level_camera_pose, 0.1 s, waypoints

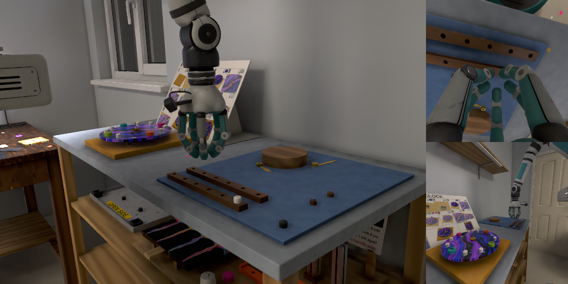R -28 214 778, -1 100 1, 6 0 100, 25, tips 0 -20 147, 19 -7 147, 12 16 147, -13 17 146, -19 -6 147. Base. Camera 295, -1 24 97, 100 4 0
R493554445499600501506500600025t500500500i500500500m500500500r500500500l500500500 B500500500

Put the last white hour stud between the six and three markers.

R499554430499600500506500600025i500500499m500500499l500501500 B501500500
